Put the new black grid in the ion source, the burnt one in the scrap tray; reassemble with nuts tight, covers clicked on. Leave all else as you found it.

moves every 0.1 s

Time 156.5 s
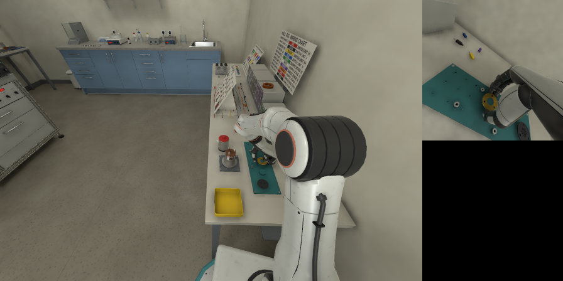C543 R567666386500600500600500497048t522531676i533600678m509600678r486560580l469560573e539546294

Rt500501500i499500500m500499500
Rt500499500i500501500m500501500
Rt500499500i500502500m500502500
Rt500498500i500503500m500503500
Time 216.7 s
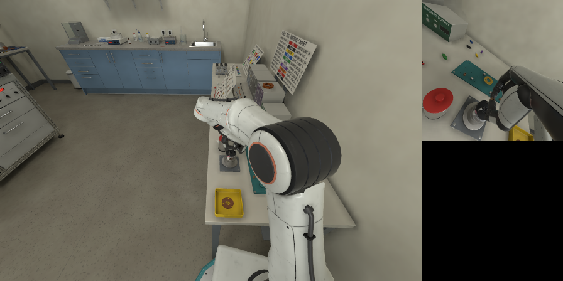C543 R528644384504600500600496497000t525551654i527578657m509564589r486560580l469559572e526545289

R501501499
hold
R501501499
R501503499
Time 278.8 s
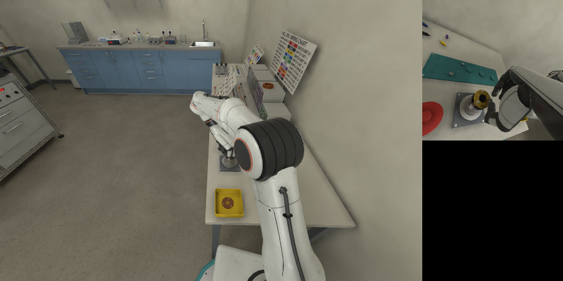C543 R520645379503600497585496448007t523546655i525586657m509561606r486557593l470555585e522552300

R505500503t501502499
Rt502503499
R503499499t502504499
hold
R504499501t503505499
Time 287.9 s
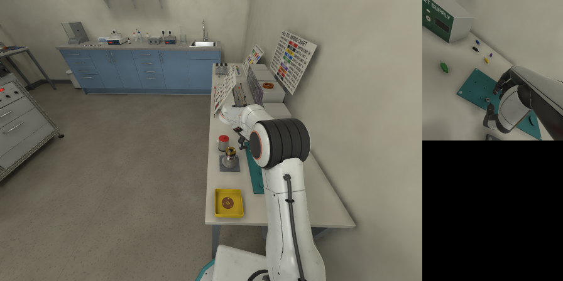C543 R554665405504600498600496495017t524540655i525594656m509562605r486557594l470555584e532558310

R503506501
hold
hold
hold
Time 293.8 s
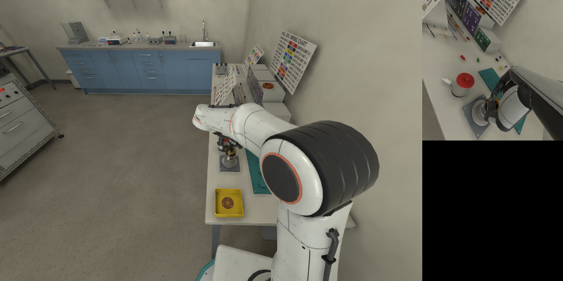C543 R521645390504600501588496547003t525548655i526580657m509564589r485561579l469559572e528540280

Rt500497500i500503500
Rt500497500i500504500
Rt500499500i499505500m500499505r500498503l501498503
Rt500501500m500499508r500498505l500498505
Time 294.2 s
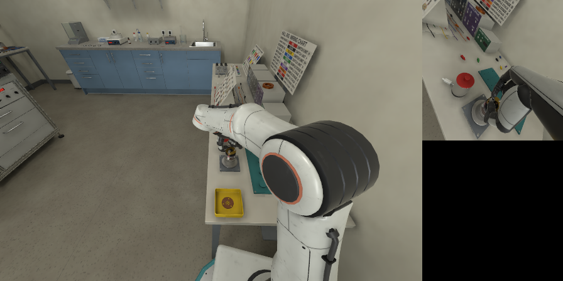C543 R521645390504600501588496547007t525546655i525585657m509563592r486560581l469558574e528540280

Rm500499508r500497510l501496506
R503498498m500500509l501498507
R507496496m500502505r500500505l501500505
R507496498m500500503r500500503l500501504
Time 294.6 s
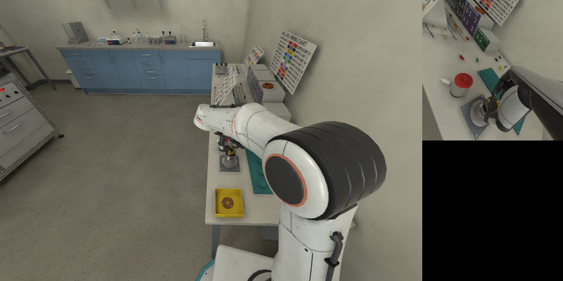C543 R522644389504600502588496548008t525546655i525586657m509564601r486558590l469556581e529540279

R501497504m499500503r500500503l501500503
R498499509t500502499m499499502
R501499512t500503499m500500502r500499502
R503499512t501504499m500499502
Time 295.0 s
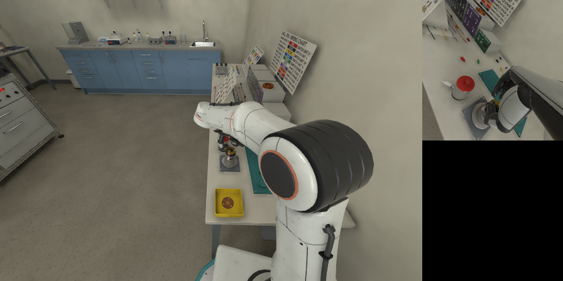C543 R522644393504600501588496548011t523542656i525586657m509563603r486557593l470555584e528541282

R504499511
R496500504t502508498
R480499491t501506498
R476499484501500500500t500502499
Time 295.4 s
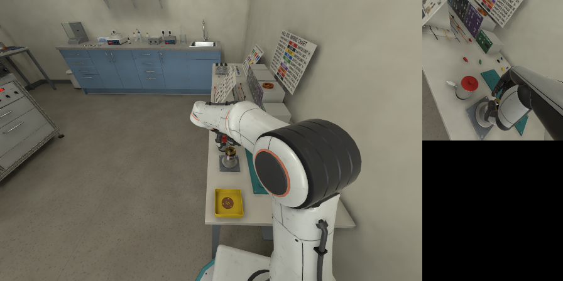C543 R516644392504600502588496547003t525550654i525586657m509561605r486557593l470555584e527542283

R491499486t499498500
R507500489r500500501l500500501
R512499489
R511500485
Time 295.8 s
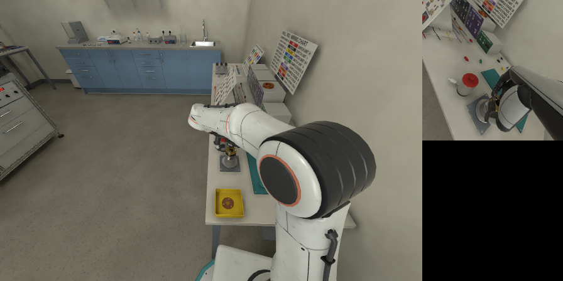C543 R517644389504600503587495549004t524548654i527585657m509562605r486557594l470555585e528540279

R512500481m500500501
R516500483
R522501490i497501499
R523501495
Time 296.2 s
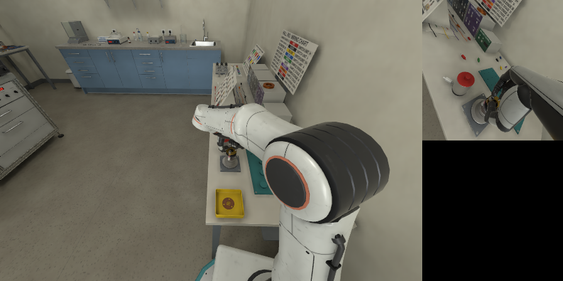C543 R522644387504600501588496548005t524548654i525586657m509561606r486557594l470555585e529540278

R508498506
R498499513
R499500514t501501500i500499500
R503500513t503503500
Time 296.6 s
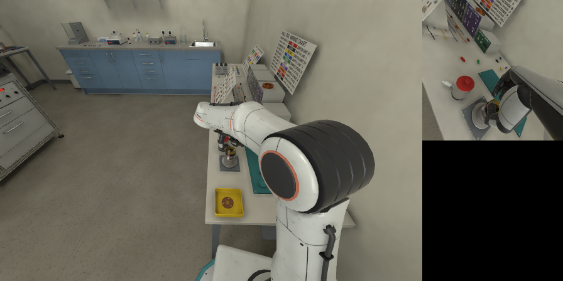C543 R522644393504600502588496548010t522542656i525586657m509561605r486557594l470555585e529541282

R504500511
R496501505t503507498
R480500492t501506498
R476499484t500502500
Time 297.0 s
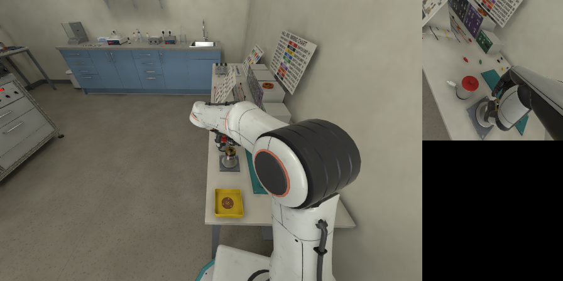C543 R516644392504600502588496547003t526549654i525586657m509561605r486557594l470555585e527542283

R492499485t499499500
R508499489
R512499489i500501500
R512500485
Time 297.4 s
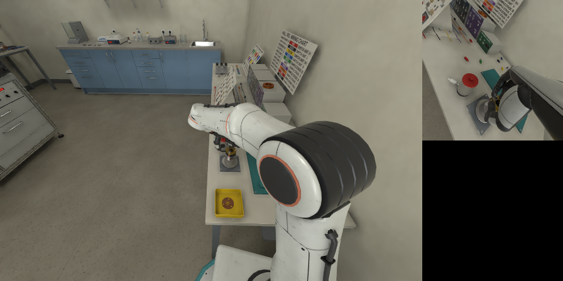C543 R517643389504600503587495549004t525548654i527585656m509561605r486557594l470555585e528540279

R512501481
R516501483i498502501
R522502490
R523502496
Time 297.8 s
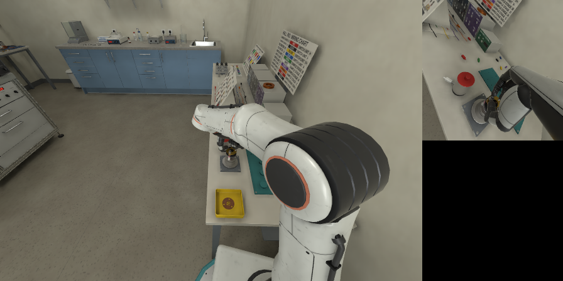C543 R522644387504600501587496548005t525548654i525587657m509561606r486557594l470555585e529540278

R509499506i498500500
R498499512
R499500513i500499500
R503500513
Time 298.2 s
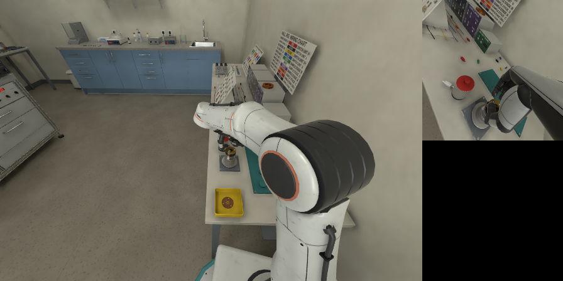C543 R522644393504600502588496548010t522543655i525587657m509561606r486557594l470555585e528541281

R504500512t502504499
R497500505t503507499
R481500492t502506499
R476499484t500502500
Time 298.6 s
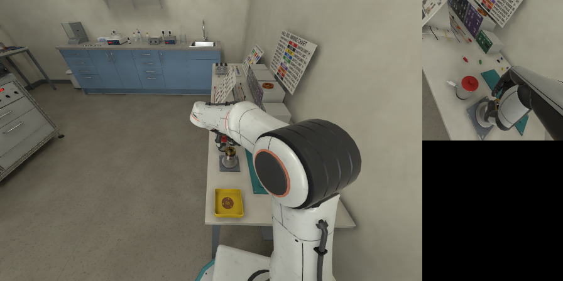C543 R516644392504600502588496547003t526549654i525586657m509561605r486557594l470555585e527542283

R492499485t499499500
R507499489t499498500
R512500489
R512501485i499501500
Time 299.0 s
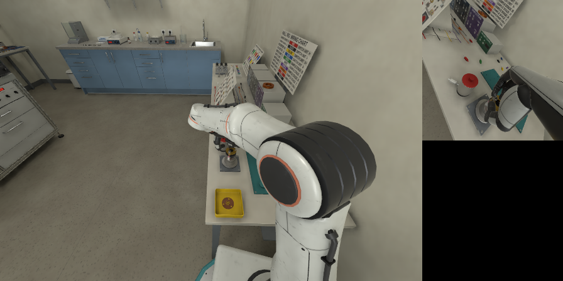C543 R517643389504600503587495549005t524548654i526585656m509561606r486557594l470555585e528540279

R512502481
R515502483
R521503490i498501500
R522503495
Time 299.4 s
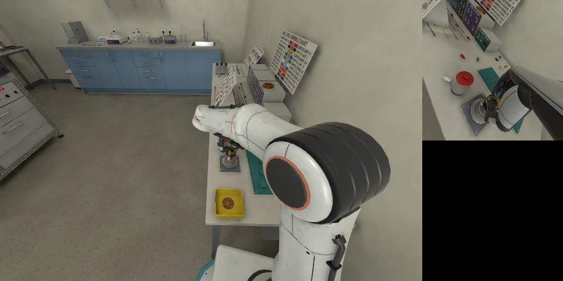C543 R522644387504600501588496548006t525547654i525587657m509561606r486557594l470555585e529540278

R506498509i499499500
R498500513i500499500
R500500513
R503499513
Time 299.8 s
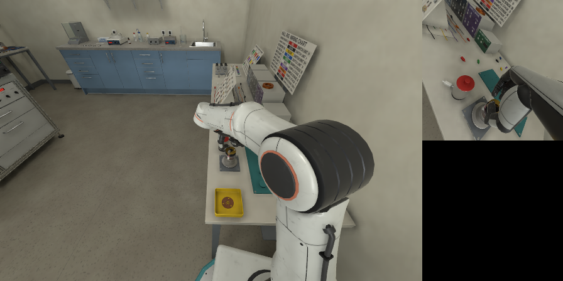C543 R522644393504600502588496548010t523543656i525587657m509561605r486557594l470555585e528541282

R504500511t502504499
R497500505t503507499
R481499492t501506499
R477499484t500502500
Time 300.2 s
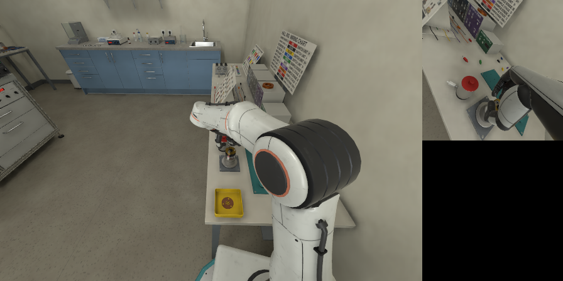C543 R516644392504600502588496547003t525549655i525587657m509561605r486557594l470555585e527542283

R491499485t499499500
R507499489t499498500
R512499489
R512501485
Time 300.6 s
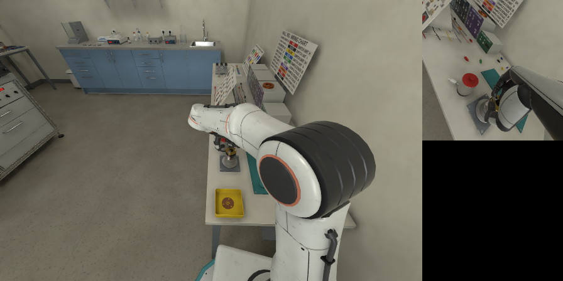C543 R517644389504600503587495549005t524548655i527586656m509561605r486557594l470555585e528540279

R512501481
R515501483
R516501496i499496499
R511500512
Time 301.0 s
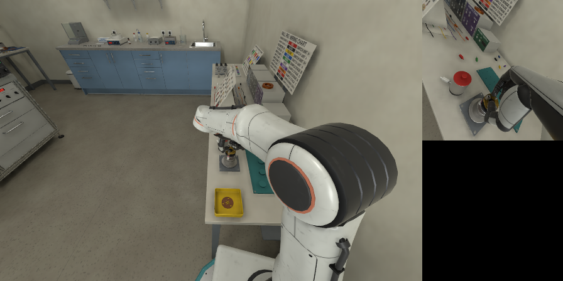C543 R522644388504600502588496548005t524547655i525587657m509561605r486557594l470555585e529539278

R503501514
R499499511
R501498511
R503499512t502503499
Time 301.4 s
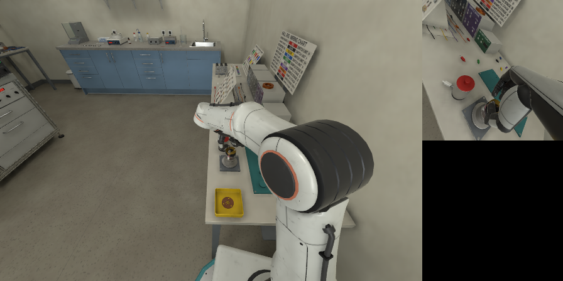C543 R522644393504600502588496547010t522542656i525587657m509561605r486557594l470555585e528541282

R504499511t503505499
R496499504t503507498
R480499491t501506498
R477499484t500501499
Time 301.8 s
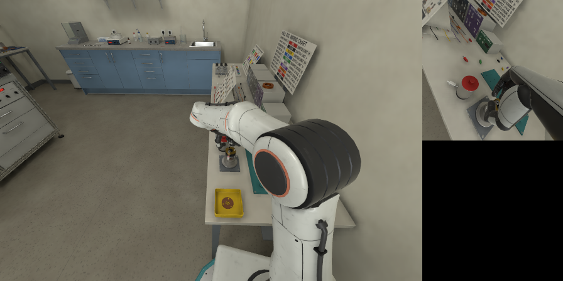C543 R516644392504600502588496547003t525549654i525587657m509561605r486557594l470555585e527542283

R492499486t499499500
R507499489t499498501
R512500489
R511501487
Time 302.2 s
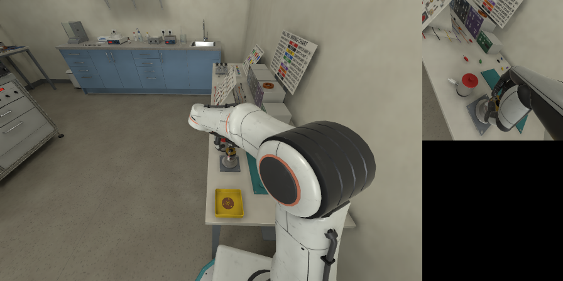C543 R517644390504600503587495549004t525548655i526586656m509561605r486557594l470555585e528540279

hold
R507502487
hold
hold
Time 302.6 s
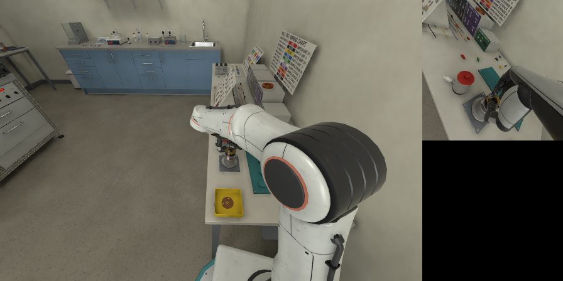C543 R519644387504600502588496548006t525548655i525589658m509561606r486557594l470555585e528540279

R501500495i500496498
R505500492
R510500499i501495498
R514499509i500496499
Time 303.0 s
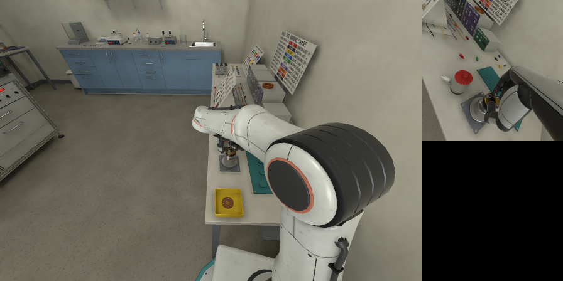C543 R521644387504600502588496547005t524547655i525585656m509561605r486557594l470555585e529539278

R508499513i500499500
R500499512i500501501
R499499511
R502499512
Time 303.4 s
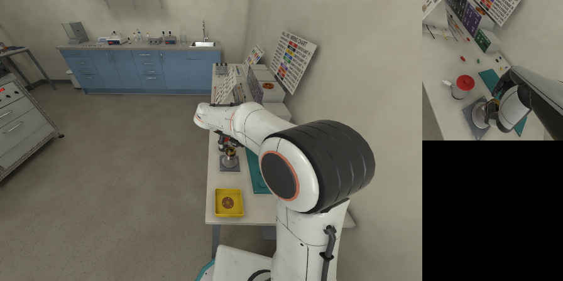C543 R522644392504600502588496547009t523543656i525586657m509561605r486557594l470555585e528541281

R504499511t502504499
R501500508t503507498
R487500497
R474499485
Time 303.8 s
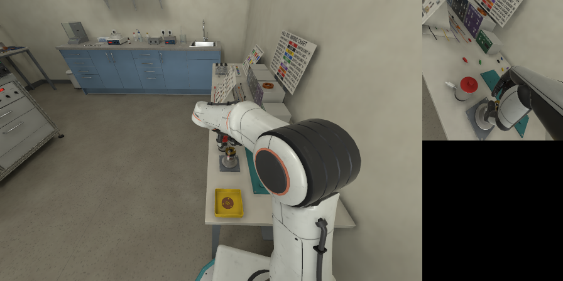C543 R518645393504600502588496547003t526549654i525586657m509561605r486557594l470555585e527542284

R483498483t499500500
R502499488t499498500
R511500490
R512500487i499501500
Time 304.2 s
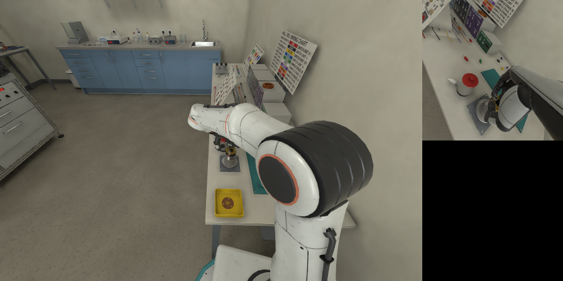C543 R517644390504600503587495549004t525547654i527585656m509561606r486557594l470555585e527541280

R511501483
R513501481
R517502487
R514499506i499497499
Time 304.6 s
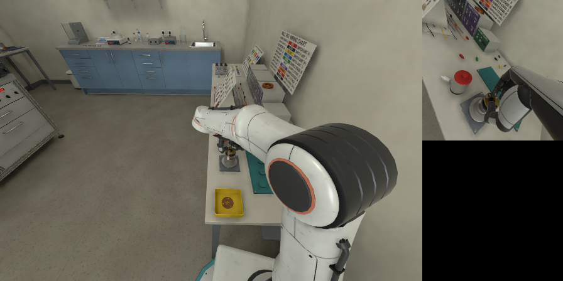C543 R521644387504600502588496548006t525547654i525587657m509561605r486557594l470555585e529539278

R507500514i500499499
R499500512
R499499511i500499500
R503499512
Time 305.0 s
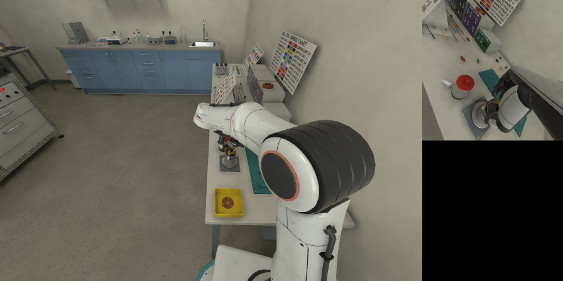C543 R522644392504600502588496547010t523543655i525587657m509561605r486557594l470555585e528541281

R504499512t502504499
R501500508
R487500496t501507499
R474499485t500502500
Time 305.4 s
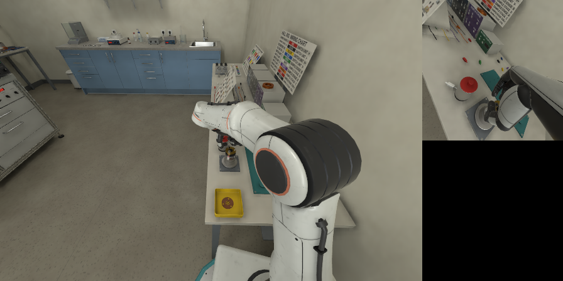C543 R518645393504600502588496547004t525549654i525587657m509561605r486557594l470555585e527542283

R483498484t499499500
R502499488
R511500490
R511501486
